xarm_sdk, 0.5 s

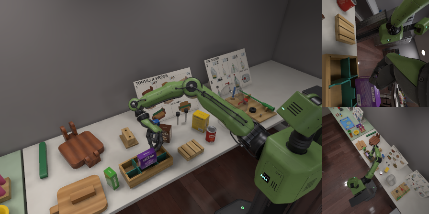R 447 -406 897, 38 46 -80, -71 70 7, 6, tips 23 39 122, 22 51 122, -1 69 128, -10 43 56. Base. Camera 710 271 1668, -34 -73 -59, -90 44 -3
arm.set_servo_cartesian([447.4, -405.6, 897.0, 174.8, 36.4, -137.8])
arm.set_gripper_position(50)
arm.move_thumb(23.2, 39.0, 122.0)
arm.move_index(21.6, 50.7, 122.4)
arm.move_middle(-0.6, 68.5, 128.4)
arm.move_ring(-10.1, 43.2, 56.1)
base.move(0.0, 0.0, 0.0)

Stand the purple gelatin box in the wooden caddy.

arm.set_servo_cartesian([448.1, -404.8, 876.8, 174.7, 36.4, -137.8])
arm.set_gripper_position(0)
arm.move_thumb(20.0, 65.8, 108.3)
arm.move_index(20.2, 41.0, 117.6)
arm.move_middle(4.8, 42.7, 115.4)
arm.move_ring(-10.1, 43.3, 56.1)
base.move(-0.1, 0.0, 0.0)
